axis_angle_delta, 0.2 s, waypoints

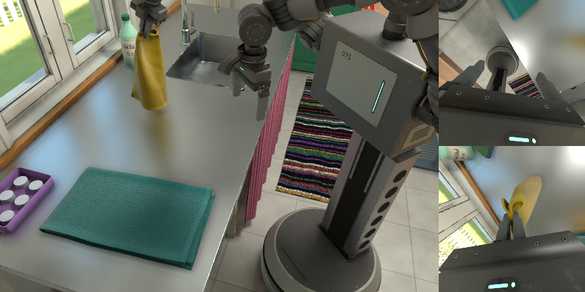R 570 -544 318, 18 -30 -94, -48 80 -35, 8. L 453 -59 299, 0 0 -100, 0 -100 0, 110. Camera 862 563 821, -34 -66 -67, -89 46 1

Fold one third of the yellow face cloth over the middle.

right position: 1.1 -1.8 1.8; rotation: -0.82 -0.58 0.03 1.4; gripper: 0.4
left position: 0.0 0.0 0.0
